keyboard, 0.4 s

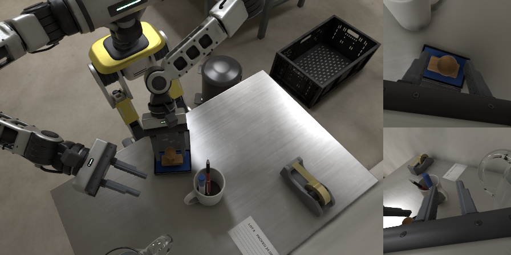R -138 570 183, 91 31 -28, -29 -1 -96, 31. L -84 685 303, 9 81 -58, -99 0 -16, 60. Camera 759, -3 87 49, 100 4 0

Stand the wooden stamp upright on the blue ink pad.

L> a3 r54 w21 z3
